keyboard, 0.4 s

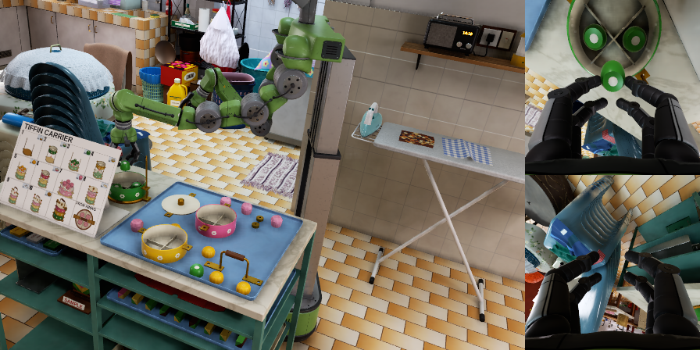R -286 808 2098, -52 85 8, 40 33 -86, 35, tips 18 -26 147, 18 25 146, -18 25 146, -18 -26 146. L -444 826 1614, -4 99 11, -92 1 -39, 30, tips 19 23 147, 18 -23 146, -18 -15 144, -18 14 144. Base. Camera 1761, 5 46 89, 99 -11 0

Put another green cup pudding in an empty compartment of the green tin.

L> f59 s1 x15
